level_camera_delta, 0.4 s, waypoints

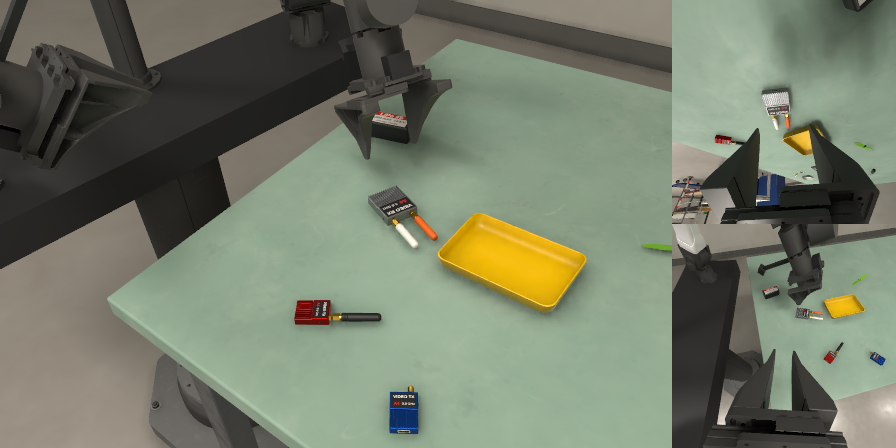R -232 304 575, 60 66 45, 54 8 -84, 22. L 25 475 695, 18 90 -40, 91 0 40, 66. Camera 566, -6 66 75, 100 9 0

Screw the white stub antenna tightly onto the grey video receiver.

done
